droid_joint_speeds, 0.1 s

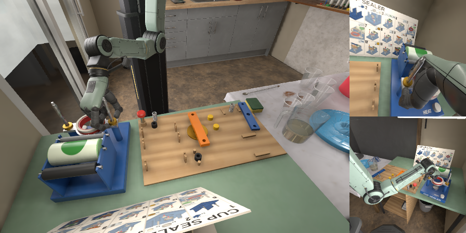R joints 65 7 104 16 -74 -1, 386 -449 907, 23 11 -97, 52 -85 2, 23, tips 22 27 130, 23 84 130, 8 53 79, -14 50 71. Torso joints 720. Camera 851 -519 1328, -57 44 -69, 62 79 -1

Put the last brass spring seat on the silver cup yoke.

[0.00, 0.01, 0.02, 0.00, -0.03, 0.01, 0.79, 0.002, 0.027, -0.006, 0.004, -0.012, 0.007, 0.000, 0.009, 0.019, 0.000, -0.008, 0.021, 0.001]
